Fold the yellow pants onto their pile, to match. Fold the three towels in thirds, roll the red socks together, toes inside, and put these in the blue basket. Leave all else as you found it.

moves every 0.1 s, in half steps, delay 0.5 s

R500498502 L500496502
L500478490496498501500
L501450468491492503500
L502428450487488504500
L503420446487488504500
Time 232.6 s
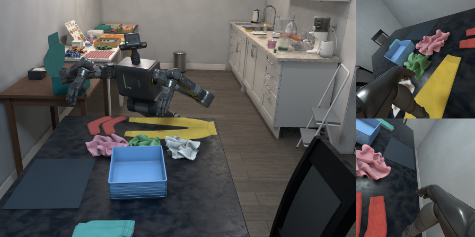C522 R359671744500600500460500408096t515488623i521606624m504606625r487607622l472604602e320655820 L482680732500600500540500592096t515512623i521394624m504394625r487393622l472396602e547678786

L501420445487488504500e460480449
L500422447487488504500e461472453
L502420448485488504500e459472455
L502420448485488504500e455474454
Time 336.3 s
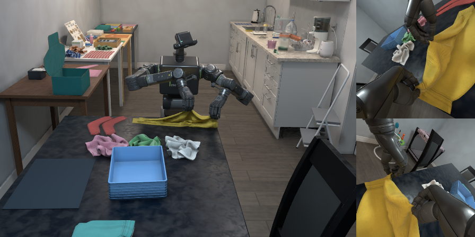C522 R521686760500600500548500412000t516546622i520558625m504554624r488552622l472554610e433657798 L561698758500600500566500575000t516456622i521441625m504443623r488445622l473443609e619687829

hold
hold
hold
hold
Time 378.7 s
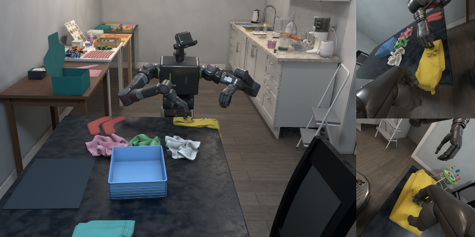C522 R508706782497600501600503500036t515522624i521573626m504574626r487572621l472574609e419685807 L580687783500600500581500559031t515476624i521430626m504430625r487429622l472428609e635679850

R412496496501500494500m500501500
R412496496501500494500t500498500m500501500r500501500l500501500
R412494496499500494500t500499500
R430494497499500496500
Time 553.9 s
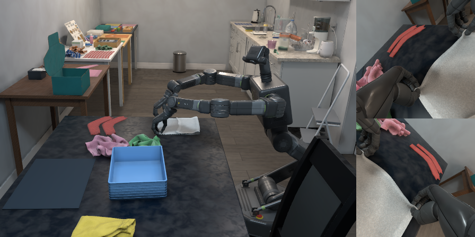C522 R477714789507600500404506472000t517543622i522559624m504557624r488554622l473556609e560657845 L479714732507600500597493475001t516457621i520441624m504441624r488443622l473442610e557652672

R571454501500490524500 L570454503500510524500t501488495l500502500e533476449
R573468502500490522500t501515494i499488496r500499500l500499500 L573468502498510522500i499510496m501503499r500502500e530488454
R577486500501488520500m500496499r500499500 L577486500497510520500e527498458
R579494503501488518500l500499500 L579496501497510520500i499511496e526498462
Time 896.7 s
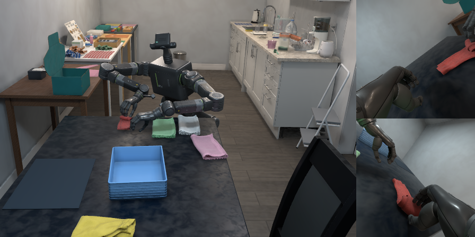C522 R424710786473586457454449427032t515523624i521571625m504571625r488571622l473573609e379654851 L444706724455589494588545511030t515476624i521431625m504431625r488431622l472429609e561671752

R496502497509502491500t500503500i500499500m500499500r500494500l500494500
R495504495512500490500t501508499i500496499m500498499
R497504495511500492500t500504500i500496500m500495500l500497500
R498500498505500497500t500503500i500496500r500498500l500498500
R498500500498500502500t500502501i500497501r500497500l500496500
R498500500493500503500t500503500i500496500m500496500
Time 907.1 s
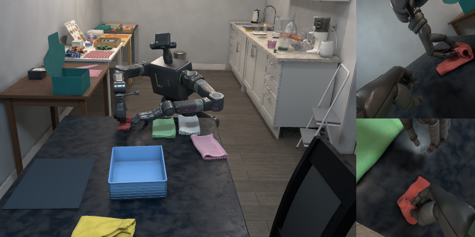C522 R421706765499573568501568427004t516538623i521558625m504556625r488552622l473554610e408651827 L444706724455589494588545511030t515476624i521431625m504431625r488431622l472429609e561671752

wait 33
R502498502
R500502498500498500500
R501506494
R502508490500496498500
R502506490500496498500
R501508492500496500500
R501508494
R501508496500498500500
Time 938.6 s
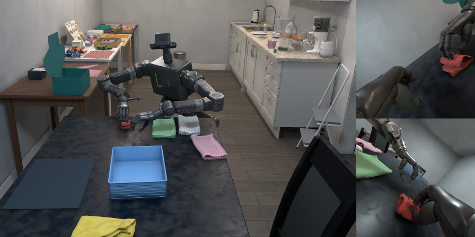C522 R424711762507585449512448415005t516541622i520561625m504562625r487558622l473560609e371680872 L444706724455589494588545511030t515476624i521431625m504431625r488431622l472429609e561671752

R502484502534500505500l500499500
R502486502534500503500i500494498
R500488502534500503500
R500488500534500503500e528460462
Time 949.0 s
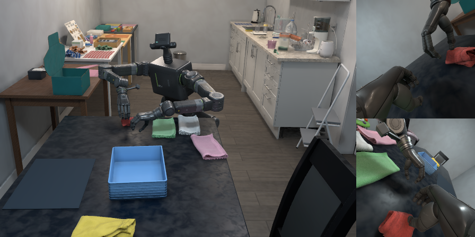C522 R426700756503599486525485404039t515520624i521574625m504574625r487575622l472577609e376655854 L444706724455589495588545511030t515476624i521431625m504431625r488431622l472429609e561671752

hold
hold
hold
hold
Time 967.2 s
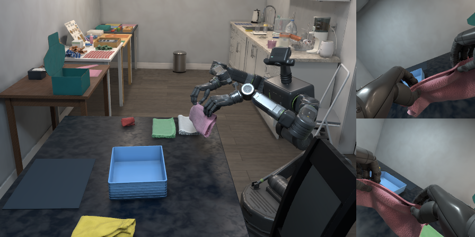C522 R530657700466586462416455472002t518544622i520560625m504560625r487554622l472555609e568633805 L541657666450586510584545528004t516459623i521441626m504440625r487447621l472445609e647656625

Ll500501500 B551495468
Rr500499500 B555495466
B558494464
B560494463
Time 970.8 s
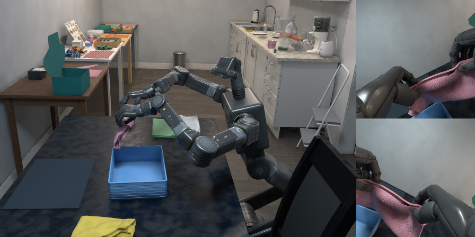C522 R438657664457586473411455498002t517544622i520560625m504561625r487553622l472555609e506633754 L439657628455586525589545502004t517459623i521441626m504441625r487447621l472446609e528656559

hold
hold
hold
R507500469500498500500 L509498469500498500500
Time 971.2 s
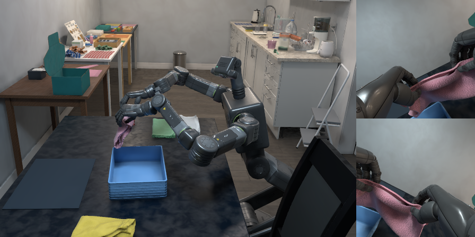C522 R439657664457586473411455498002t517544622i520560625m504561625r487553622l472555609e506633754 L439657629455586525589546502004t517459623i521441626m504441625r487447621l472446609e528656559

R513502435500496500500 L516500436500496500500
R516502413500496500500e484500426 L520502414500496500500
R514500413500496500500e488498425 L522504414500496500500
R514502415500496502500e492498426 L521502418500496500500
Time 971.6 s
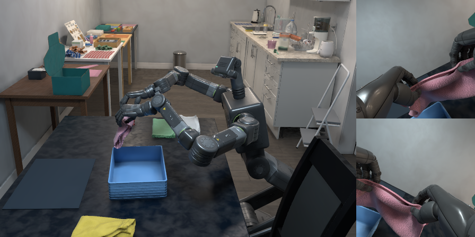C522 R438657664457586473411455498002t517544622i520560625m504561625r487553622l472555609e506633754 L439657629455586525589545502004t517459623i521441626m504441625r487447621l472446609e528656559

R513502419498496502500e494502426 L521500420500496500500
R515502419498496500500e496506424 L519502420500496500500
R513500419500494500500e500506425 L519502420500494500500
R515502417e505502420 L519500420
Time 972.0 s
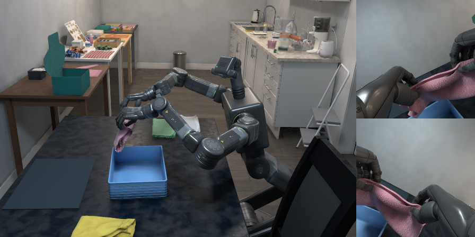C522 R440658654458586473411455496002t517544622i520560625m504560625r487553622l472555609e503633745 L442658618455586524589545504004t517459623i521441626m504441625r487447621l472446609e535657554

R515506421500496502500 L518504424500496500500
R512524439 L514524439
R506544461 L509544459
R501554484 L503552482
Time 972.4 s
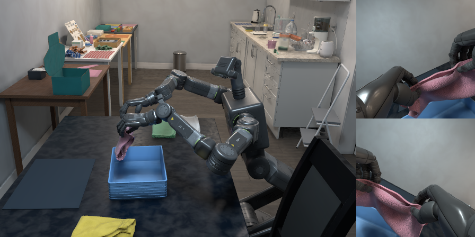C522 R442659637458586471411455494002t517544622i520560625m504560625r487553622l472555609e502633731 L445659602454586523589545507004t517459623i521441626m504441625r487447621l472446609e547658546

R497550495498498502500 L499550496498500502500
R496546501497498504500e490546500 L497548504
R495548503e490550498 L495548503499500504500
R490546500499500504500 L488544500
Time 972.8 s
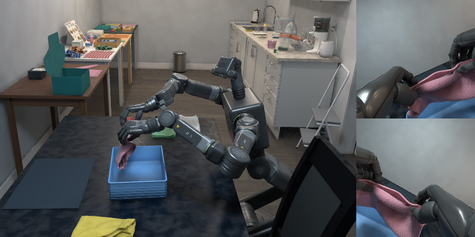C522 R445661621459586470411454490002t517544622i520560625m504560625r487553622l472555609e503635716 L449661586454586522589545510004t517459623i521441626m504441625r487447621l472446609e557659542

R482542499499500504500e495544491 L482542499499500506500
R478542498499500506500e496552489 L478542500
R480540501e498548489 L480540501499500506500m500508497
R488522502499500504500 L488520500
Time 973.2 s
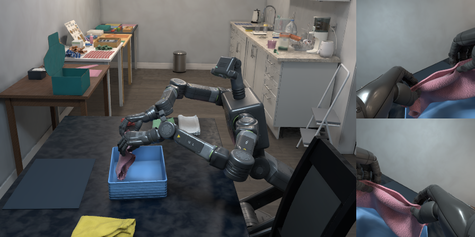C522 R444672618458585469412454490002t517544622i520560625m504560625r487553622l472555609e502642714 L448672583453586521588546509004t517459623i521441626m504441625r487447621l472446609e561661541

R498506502 L498506502i499517494
hold
Lr500501500
Lt501479491
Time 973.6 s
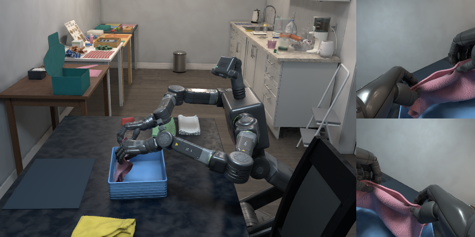C522 R441681618456584469413451490001t517544622i520560625m504560625r487553622l472555609e500652714 L445682583451585521587548509004t517459623i521441626m504441625r487447621l472446609e560664541

hold
Ll500501500
hold
R502496502 Lm500509497
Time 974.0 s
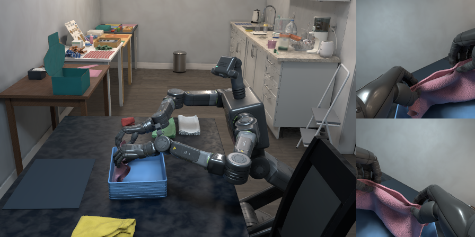C522 R439685617455583469414450490001t517544622i520560625m504560625r487553622l472555609e500655713 L443684583449584521586550509004t517459623i521441626m504441626r487447621l472446609e559665542

hold
Li499517493m501509496r501501500
Lt501478491
hold
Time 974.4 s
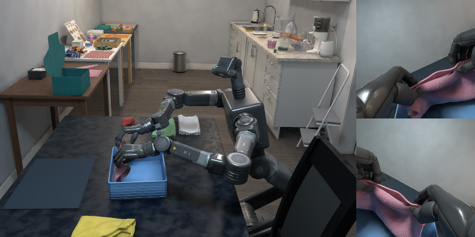C522 R439685618455584469414450490001t517544622i520560625m504560625r487553622l472555609e500655713 L443685583449584521586550509004t517459623i521441626m504441626r487448621l472446609e559665542

Li499518493r500501500
hold
hold
hold
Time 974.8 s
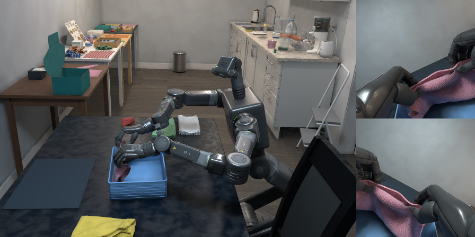C522 R439685618455584469414450490001t517544622i520560625m504560625r487553622l472555609e500655713 L443685583449584521586550509004t517460623i521441626m504442626r487448621l472447609e559665542

Ll500501500
hold
R510500502 L510500502
R530508505500502500500 L530508505
R550516506 L548516506
R560520508e496528510 L556518507500498500500
R560520508500500498500e497536508 L558518507
R556520507501500496500 L556520507501500496500
R554518507501500494500 L554518507501500494500
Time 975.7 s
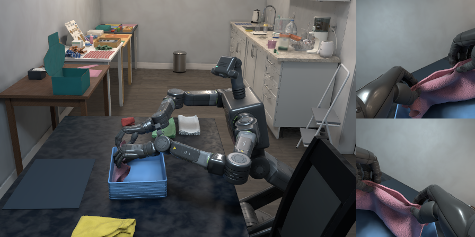C522 R439685617455584469414450490001t517544622i520560625m504560625r487553622l472555609e500655713 L443685583449584521586550509003t517459623i520440626m504441626r488449622l472448609e560665541

R554518507501500492500 L554518507501500492500
R546520505502500490500 L547520508500500490500
R528524504501500484500 L530524505501500484500
R512528502501500480500e501506496 L512528504501500480500t501478490
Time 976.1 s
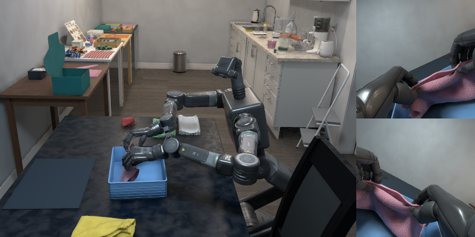C522 R450689619455584469414450491001t517544622i520560625m504560625r487553622l472555609e500659716 L453689584449584520586550510003t517459623i520440626m504441626r488449622l472448609e568664539

R504530503502500478500 L502530502504500478500
R502528502504500478500i500485495 L500530502504502478500
R496526501503500482500 L496526499501500482500
R490524500500500486500 L490524500500500486500
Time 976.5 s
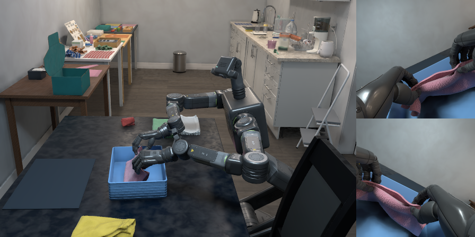C522 R460693620459586470411455491002t517544622i520560625m504560625r487553622l472555609e499663717 L463693585453586521588546510003t517459623i520441626m504441626r488449622l472448609e576661538

R488524500500500488500m500492497 L488522502500500488500
R488522502500500490500t500519491i499485494 L488522500500500490500
R490520500501500492500 L490518500501500492500
R490516500501500494500 L492516501501500494500e483500503
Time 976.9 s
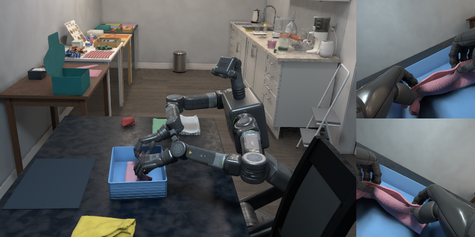C522 R461700620472591471406468490002t517543622i521560625m504560625r487553622l472555609e499664716 L465700585466591523594532511004t517459623i520441626m504441626r488449622l472448609e574662538

R492514501501500494500 L492516501501500494500
R491512503 L492512501
L496510499
R498506502
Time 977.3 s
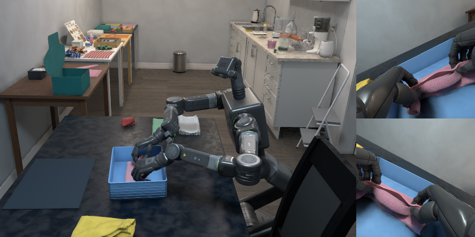C522 R459705619480594472403477490001t518543622i522559626m503559625r487553622l472555609e500667716 L463705585475594523597523511004t517460624i520441626m504441626r488449622l472448609e569665539

R500504502 L502506500
hold
hold
R501486504499500506500 L504490501497500506500
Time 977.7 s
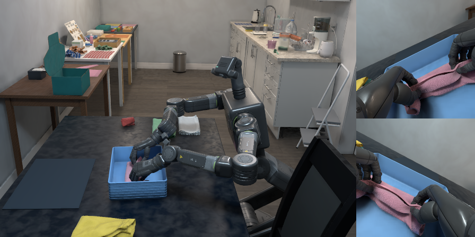C522 R458708619484595472402481490001t518543622i522559625m503559625r487553621l472555609e500669715 L461708585478595524597520511003t517459624i520441626m504441626r488449621l472448609e566665540

R503468505500500514500e497482504 L506472501498500514500
R505454505499500520500e497474506 L506458503497498520500
R506446503498500524500e497474506 L506448503496500522500
R495446503496500522500l500499500e498478502 L498448502497500520500
R482446501497500518500 L482448499499500518500
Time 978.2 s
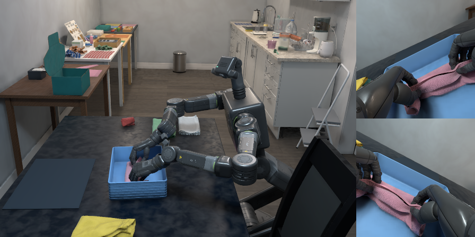C522 R457708619484595472402481490001t518543622i522559625m503559625r487552621l472555609e500669715 L461708585478595524597520511003t517459624i520441626m504441626r488449621l472448609e566665540

R472448499498500514500 L470448499499500516500
R468450499500500514500 L466448499500500514500
R464454498500500512500 L464454498498500512500
R460460498499500508500 L460460498
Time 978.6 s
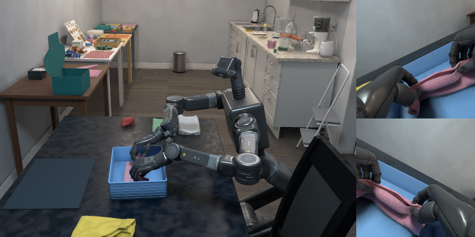C522 R457701619473592471405469490001t518543622i522559626m503559625r487553622l472555609e500665716 L461701585468592522595531510003t517459623i520441626m504441626r488449622l472448609e569663539

R456466497e504482487 L456466497499500504500
R454468499e505482485 L454466497
R448478498500500502500e505488479 L448478496
R440492496 L440492494500500502500
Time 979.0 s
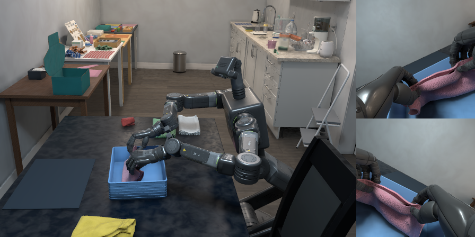C522 R452691619463588470409459490001t518543622i522559626m503559625r487553622l472554609e499661716 L455692584458588521591541510003t517459623i520441626m504441626r488449622l472448609e568663539

R454512497 L454512497
R480526499 L480524499
R500524502 L500522502
L504508503
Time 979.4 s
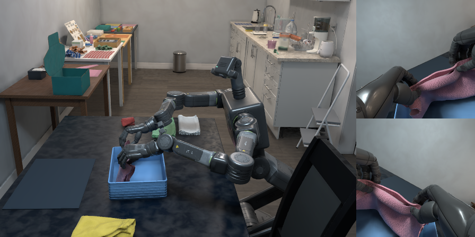C522 R442684618460587470411456490001t518543622i522559626m503559625r487553622l472554609e500657714 L446685583455587521589544510003t517459623i520441626m504441626r488449622l472448609e561664541

hold
hold
hold
hold
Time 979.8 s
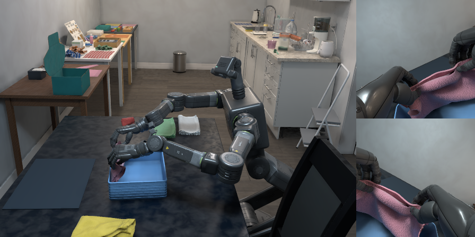C522 R433686617460587470411456490001t518543622i522559626m503559625r487553622l472554609e501658710 L437686582455587521589544509003t517459623i520441626m504441626r488449622l472448609e553666544

hold
R515502505500500502500 L518500503500500502500
R530508505499500504500 L532506505499500504500
R538512506499500504500 L539510506
R540512504499500504500e498508512 L538510506499500504500
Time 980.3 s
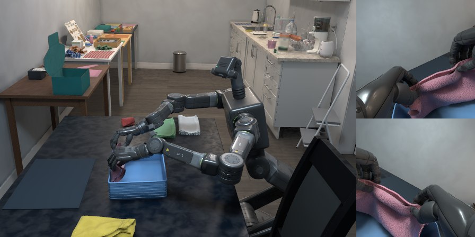C522 R434687617460587470411455490001t518543622i522559626m503559625r487553622l472554609e501659710 L437688582454587521589545510003t517459623i520441626m504441626r488449622l472448609e553666544

R539516506e498506512 L539512506
R541520507e498510510 L541518507
R543520507e499514508 L543520507
R544520505e499514506 L541520507
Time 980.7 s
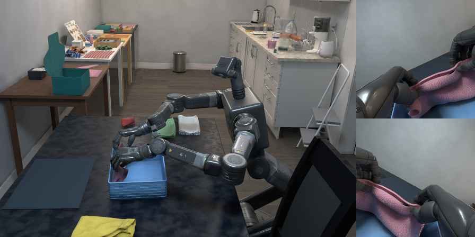C522 R437689617458586470412454490001t518543622i522559626m503559625r487553622l472554609e500660711 L441689582453586521588546510003t517459623i520441626m504441626r488449622l472448609e556666543

R539522506501500494500e499512504 L540522504501500494500
R536526506500500488500e500512502 L536524504502500488500
R532526505501500484500 L534526505502500486500
R532526505503500484500 L531526507500500486500
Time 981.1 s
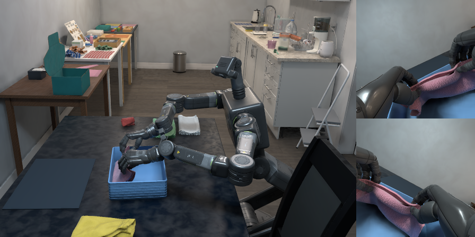C522 R445693618457585470412453491001t518543622i522559626m503559625r487553622l472554609e500662714 L449692583452585520588547509003t517459623i520441626m504441626r488449622l472448609e563666541

R528524504503500484500 L528524504501500482500
R524522504501500482500 L524522504501500480500
R520522503501500480500 L520522503503500480500
R518522503503500480500 L517522505503500482500
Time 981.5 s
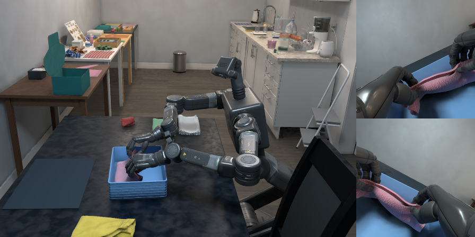C522 R452698619462587470410457491001t518543622i522559626m503559625r487553622l472554609e500665716 L456698584456587521590543510003t517459623i520441626m504441626r488449622l472448609e569665539

R516518503503500484500 L516518503501500484500
R512514502500500488500 L512514502500500486500
R510512504500500490500 L510512502500500488500
R508512503502500490500 L508510503501500492500
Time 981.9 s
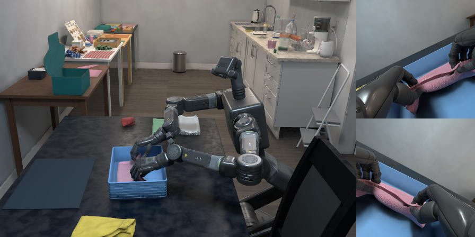C522 R458703620472592471406468490001t518543622i522559626m503559625r487553622l472554609e500667716 L462703585467592522594531510003t517459623i520441626m504441626r488449622l472448609e570664539

L506506503501500494500
hold
hold
hold
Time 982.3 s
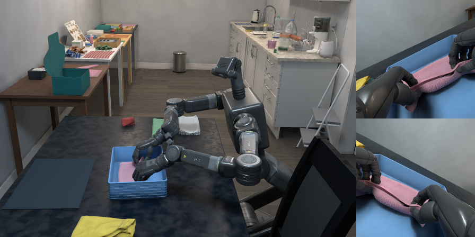C522 R461707620482594472403479490001t518543622i522559625m503559625r487553622l472554609e500669716 L465707585477595523597521511003t517459624i520441626m504442626r488449622l472448609e570664539

hold
hold
hold
hold
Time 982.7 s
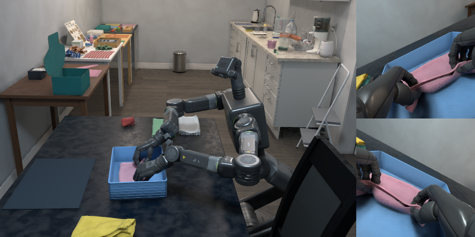C522 R461709620485595473402482490001t518543622i522559625m503559625r487553622l472554609e500670716 L465709585481595524598517511003t517460624i520441626m504442626r488449622l472448609e569665539

R504498503499500494500t500517493i498487496e500492498 L502496500501500496500
R506498503500500490500t500514494i498488496m501494498 L504496501501500492500t501484493i500513495m500507497r500498500l500498500
R506496503500500488500t499509496i499491497m501496498r500501500l500502500 L504496501500500490500t499496498i500506498m500502499r500494500l499494501
R506498503502498488500t498499500i500497499m501499500r500505500l500505500 L506496501500500488500t498504500i500501499m500500499r500492500l500492500
R506496503502498488500t498491501i500502499m500502500r500508500l500506500 L504496501502500488500t498507500i500497499m500497499r500491500l500493500
R506496503500500486500m500501500l500506500 L506496503502500488500t498505500i500499499m500499499r500495500l501495500
R506496503500500486500t498489501i500507500m500505500r501509500l500508500e501492494 L506496503500500488500t499508501i500494500m500495500r500494500l500493500
R506498503500500486500t499495501i500504501m500503500l500505500 L506494503500500488500t499505500i500496500m500497500l500495500
R506496503502500488500t500496501i500504501m500505500r501508500l500505500e499480494 L506494501502500486500t500504500i500496500m500496500r500496500l500495500
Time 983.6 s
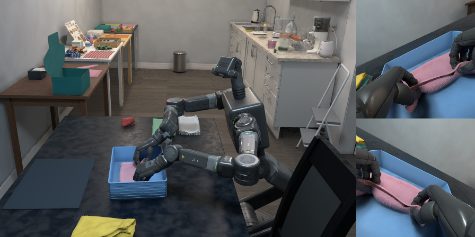C522 R462709620491596473401487490002t517542623i521558626m504559625r487554622l472555609e500668716 L466709585485596524599513511005t517461624i521442626m504442626r488447621l472446609e568665539

R508496503502500486500t500498500i500502500m500502500r500506500l500503500 L508496501503500484500r500497500l500497500
R508494503503500484500i500502500m500502500r500505500l500503500 L508496501501500484500i500498500m500498500r500497500l500497500
R510496502501500484500e502492490 L508496503501500484500t500502500i500497500m500497500r500497500l500497500
R510496502501500484500t500498500i500503500m500502500r500503500l500502500e501488492 L508494503501500484500
